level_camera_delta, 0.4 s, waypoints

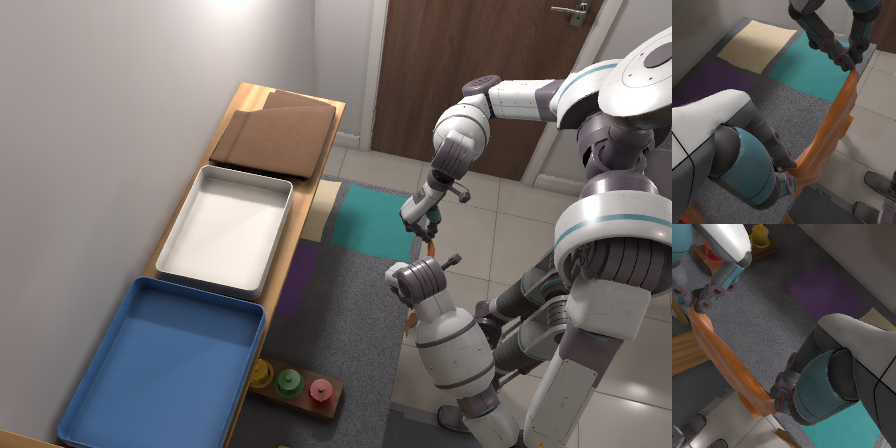R 295 1292 885, 36 93 -9, -93 34 -14, 0, tips 19 50 153, 30 61 154, 6 60 154. L 247 1312 702, 36 93 -8, 60 -29 -74, 0, tips 21 -43 153, 30 -62 155, 6 -58 153. Base. Camera 1522, 3 82 58, 100 -4 0

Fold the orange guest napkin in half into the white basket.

R510522500502502504501t506530487i498479491m501490495 L509522496498495504500t504471489i499522490m500508496 B500500500
